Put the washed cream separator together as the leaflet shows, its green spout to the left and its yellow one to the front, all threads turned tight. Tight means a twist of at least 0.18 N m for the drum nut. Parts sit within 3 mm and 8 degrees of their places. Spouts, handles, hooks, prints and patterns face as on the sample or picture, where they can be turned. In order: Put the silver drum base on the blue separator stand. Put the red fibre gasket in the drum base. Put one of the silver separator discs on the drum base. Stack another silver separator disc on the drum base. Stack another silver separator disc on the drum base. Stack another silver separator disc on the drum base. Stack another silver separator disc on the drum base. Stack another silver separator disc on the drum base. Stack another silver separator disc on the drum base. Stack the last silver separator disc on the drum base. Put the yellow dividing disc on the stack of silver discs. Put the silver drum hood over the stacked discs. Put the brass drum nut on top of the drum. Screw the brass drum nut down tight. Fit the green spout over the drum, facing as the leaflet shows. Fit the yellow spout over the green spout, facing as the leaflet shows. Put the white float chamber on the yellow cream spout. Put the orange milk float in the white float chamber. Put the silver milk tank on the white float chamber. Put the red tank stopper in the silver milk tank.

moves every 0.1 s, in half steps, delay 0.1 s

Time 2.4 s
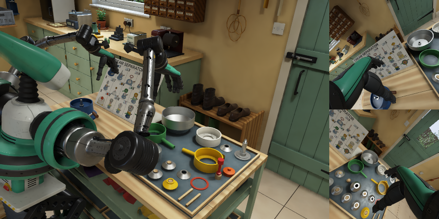C527 R501600476501600500556499583096t515488623i521606624m504606625r487607622l472604602e483604389 L436612550500600500444500417096t515512623i521394624m504394625r487393622l472396602e346589558

hold
B498499505
B491495517
B483489533
B475483547
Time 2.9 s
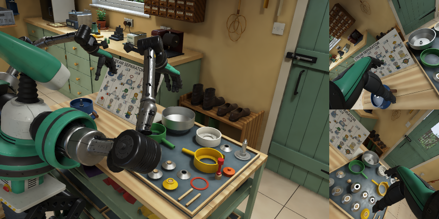C527 R500601479501600500554500584096t515488623i521606624m504606625r487607622l472604602e484604389 L433612551500600500447500415096t515512623i521394624m504394625r487393622l472396602e344589556

B470479559
B466476567
B465475570
B465476569
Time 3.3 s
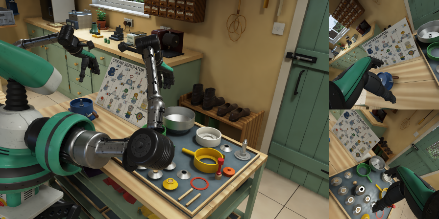C527 R493600485501600500535499594096t515488623i521606624m504606625r487607622l472604602e496604395 L412612541500600500465500406096t515512623i521394624m504394625r487393622l472396602e323589527

B468478564
B473481555
R500500502 B479486541
B487491526
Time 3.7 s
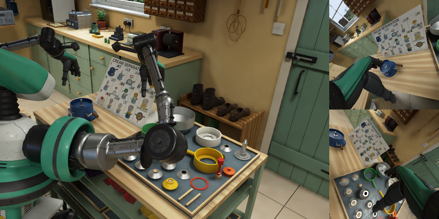C527 R486600488501600501519499598096t515488623i521606624m504606625r487607622l472604602e504604402 L398611531500600501481501402096t515512623i521394624m504394625r487393622l472396602e311589503

hold
hold
hold
hold
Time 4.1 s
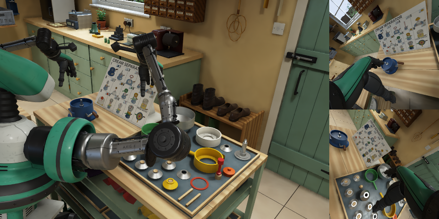C527 R485601490500600500517500598096t515488623i521606624m504606625r487607622l472604602e505604403 L396612531500600500483500401096t515512623i521394624m504394625r487393622l472396602e311589501

hold
hold
hold
hold
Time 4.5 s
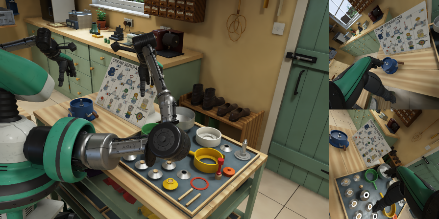C527 R486600490500600501517499598096t515488623i521606624m504606625r487607622l472604602e505604402 L396612530500600500483500401096t515512623i521394624m504394625r487393622l472396602e311589500

hold
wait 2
Lr500502501
Li501500500m501500500r500525500l501510505
Li502500500m502500500r501555484l504540505
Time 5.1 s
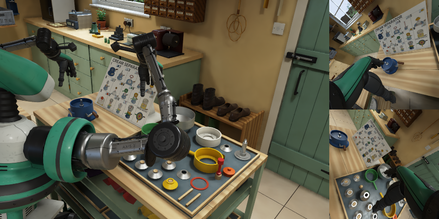C527 R485601490500600501517499598096t515488623i521606624m504606625r487607622l472604602e505604402 L396612530500600500483500401096t515512623i521394624m504394625r488395622l472396602e311589500

Li502500500r502559458l507562483
Lr502537446l506551456
Lr501512463l503523457
Ll500502475
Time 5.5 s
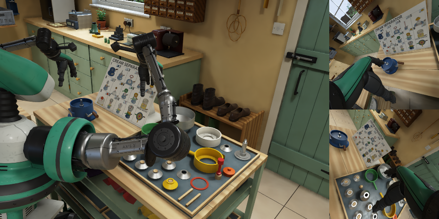C527 R485601490500600501517499598096t515488623i521606624m504606625r487607622l472604602e505604402 L396612531500600500483500401096t515512623i523394624m506394625r490460574l479462575e311589500

Lr500499497l500499494
Lr500500498l501500498
L500500500498500498500l501500498
L500504504496502494500
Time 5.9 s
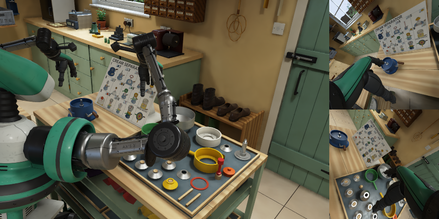C527 R485601490500600501517499598096t515488623i521606624m504606625r487607622l472604602e505604402 L396612531500600500483500401096t515512623i523394624m506394625r490460567l479461562e311589500

L502510508494504490500
L502514512492504486500e484534513
L500516516489504480500e475550517
L497520520485504474500e470556515
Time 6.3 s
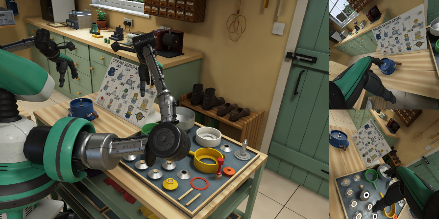C527 R485601490500600501517499598096t515488623i521606624m504606625r487607622l472604602e505604402 L397614532509600495480497402096t515512623i523394624m506394625r490460566l479461560e307596503

L493522524485504470500e464560511
L489524530485504466500e460572507
L483526535485500464500e456576503
L473528541485496462500e452578495
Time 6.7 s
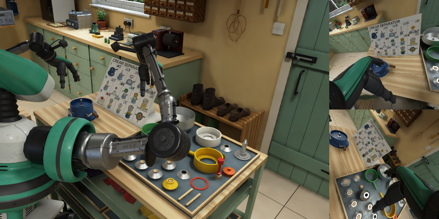C527 R485601490500600501517499598096t515488623i521606624m504606625r487607622l472604602e505604402 L396619538531594484476491403096t515512623i523394624m506394625r490460566l479461560e299611505

L463530547487494460500e446582484
L452534551489490462500e445584476
L442536550491486464500e445578466
L434538550493482466500e443570456
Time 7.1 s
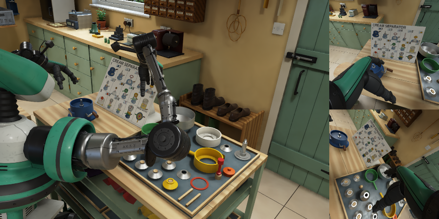C527 R485601490500600501517499598096t515488623i521606624m504606625r487607622l472604602e505604402 L389625548557579478479489403096t515512623i523394624m506394625r490460566l479461560e287628500

L426538550497480470500e444560448
L421540546499480474500e448550444
L417540539501478478500e452542442
L417538535502478484500e454528441
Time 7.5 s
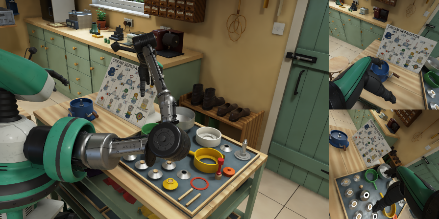C527 R485601490500600501517499598096t515488623i521606624m504606625r487607622l472604602e505604402 L375632557574566485489490401096t515512623i523394624m506394625r490460566l479461560e278637491

L421536528504480488500e458516443
L427530522506482492500e464508447
L435528516506484496500e469502453
L444522512506486498500e475496459
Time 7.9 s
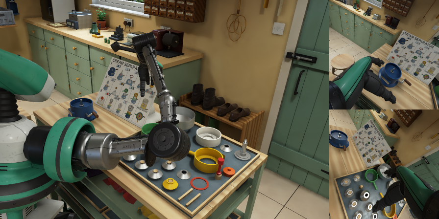C527 R485601490500600501517499598096t515488623i521606624m504606625r487607622l472604602e505604402 L357640565581558500505494400096t515512623i523394624m506394625r490460566l479461560e267641477

L452518509506490500500e479492465
L462512505506492500500e483492471
L472508503504494500500e489494480
L482506501504496500500e492494486
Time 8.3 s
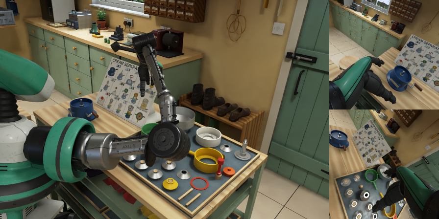C527 R485601490500600501517499598096t515488623i521606624m504606625r487607622l472604602e505604402 L348643567581558508511498401096t515512623i523394624m506394625r490460566l479461560e264640471

L490504502
L496502500
hold
hold
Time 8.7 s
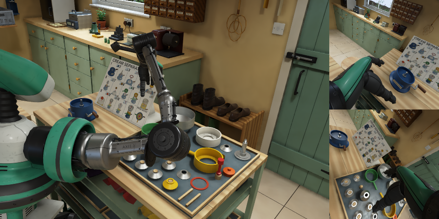C527 R485601490500600501517499598096t515488623i521606624m504606625r487607622l472604602e505604402 L345644567581558511513500401096t515512623i523394624m506394625r490460566l479461560e263639469

hold
Rr500499500
Ri501500500m501500500r500482501l500495503
Ri502500500r501452490l503467506
Ri502500500m502500500r502438461l507440489
Rr502457450l507444460
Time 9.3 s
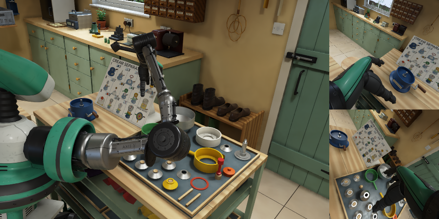C527 R485601490500600501517499598096t515488623i523605624m505606625r488556609l476568607e505604402 L345644567581558511513500401096t515512623i523394624m506394625r490460566l479461560e263639469

Rr501484462l502472455
Rr501498481
Rl501500492
Rr500500495l501500496
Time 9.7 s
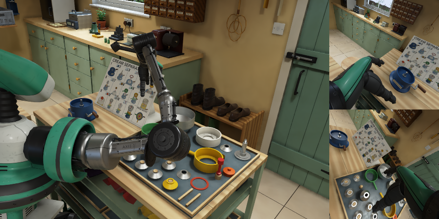C527 R485601490500600501517499598096t515488623i523606624m506606625r490540569l478539563e505604402 L345644567581558511513500401096t515512623i523394624m506394625r490460566l479461560e263639469

R504500500r500500498
R512498504502502504500
R524496509504506508500l500500499e504510500
R538498511506510510500e504512500
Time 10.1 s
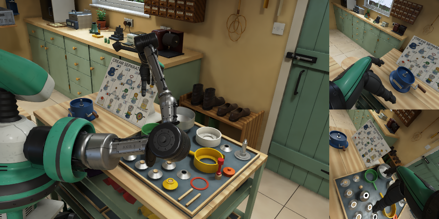C527 R488600491497600502519499598096t515488623i523606624m506606625r490540566l479539560e506605403 L345644567581558511513500401096t515512623i523394624m506394625r490460566l479461560e263639469

R554498516508514512500e506518500
R567502520510516516500e508524504
R579508522509518518500e508526506
R589514525509520520500
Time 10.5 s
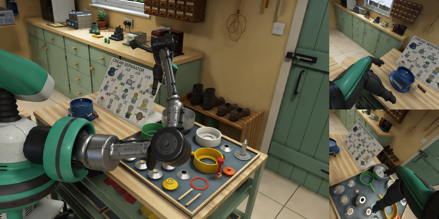C527 R499601494488599508529496596096t515488623i523606624m506606625r490540566l479539560e507608403 L345644567581558511513500401096t515512623i523394624m506394625r490460566l479461560e263639469

R599524529509522520500
R607536533507524520500e511534522
R611548533505526520500e511534526
R611558535503528520500e509532528
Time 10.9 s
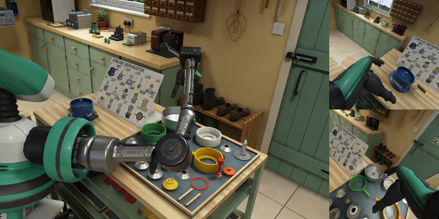C527 R521607501474595517545496589096t515488623i523606624m506606625r490540566l479539560e509615407 L345644567581558511513500401096t515512623i523394624m506394625r490460566l479461560e263639469

R609570537500528516500e507528534
R605580539496528514500e507526538
R599586537494528510500e507524544
R593586533492526506500e505522546
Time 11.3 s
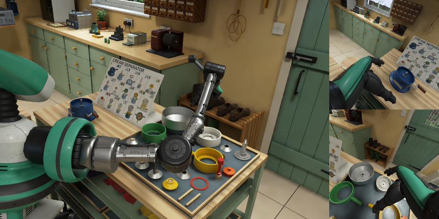C527 R543623509466591522562505578096t515488623i523606624m506606625r490540566l479539560e511622414 L345644567581558511513500401096t515512623i523394624m506394625r490460566l479461560e263639469

R587584529488526500500e503514548
R581576523486526496500e501502544
R578566514484524492500e499492540
R576552504482522487500e497482538
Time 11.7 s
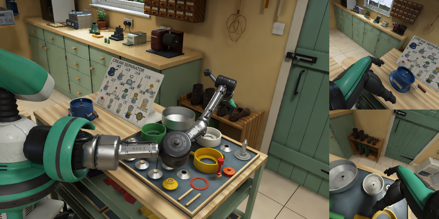C527 R564642514470594519577512563096t515488623i523606624m506606625r490540566l479539560e511624427 L345645567581558511513500401096t515512623i523394624m506394625r490460566l479461560e263639469

R572538496482522485500e495478538
R570522488485522484500e493480534
R567510482485520482500e491482530
R561500476485518480500e495480526
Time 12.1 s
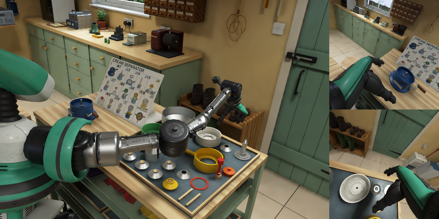C527 R579648511482598510587511549096t515488623i523606624m506606625r490540566l479539560e509620436 L345644567581558511513500401096t515512623i523394624m506394625r490460566l479461560e263639469

R557490472487516480500e495480520
R551482470488514484500e494480516
R541480473490512486500e494484516
R533480477492512488500e496488512
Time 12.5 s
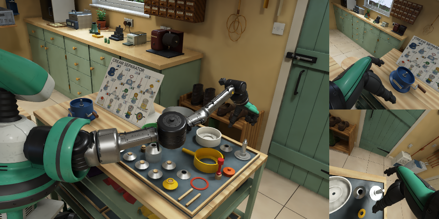C527 R590646505495600503592504539096t515488623i523606624m506606625r490540566l479539560e508616440 L345644567581558511513500401096t515512623i523394624m506394625r490460566l479461560e263639469

R525484483494508490500e496490506
R514490488496504494500e498490500 Le498496498
R506496494
R502498498
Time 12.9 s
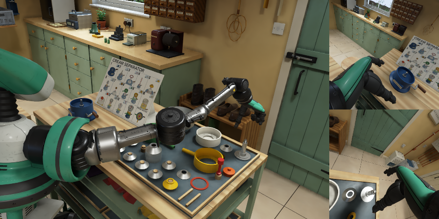C527 R594644502500600500594500535096t515488623i523606624m506606625r490540566l479539560e507614441 L345645567581558511513500401096t515512623i523394624m506394625r490460566l479461560e263638469

hold
hold
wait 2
R498516500500502498500t500504501i500493501m500496500
R498536500500504498500t500509501i500487501m500491500
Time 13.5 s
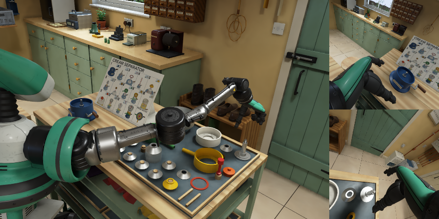C527 R594644502500600500594500535096t515488623i523605624m506606625r490540566l479539560e508614440 L345644567581558511513500401096t515512623i523394624m506394625r490460566l479461560e263638469

R500548500500506500500t500511501i501486501m500488500
R500548500502508500500t500513500i501489500m500488500
R498540500t500512500i500489500m500488500
R498526500500502500500t500512500i500489500m500488500
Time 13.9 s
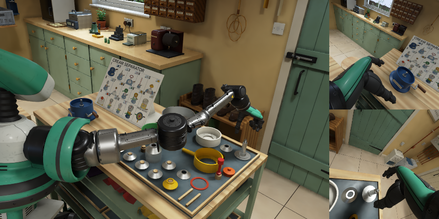C527 R594652502501600500595499531077t515500624i524590626m506594625r490540566l479539560e509618437 L345644567581558511513500401096t515512623i523394624m506394625r490460566l479461560e263639469

R500512500t500513500i500489500m500488500
Rt500512500i500488500m500488500
Rt500510500i500495500m500488500
Rt500508500i500495500m500495500
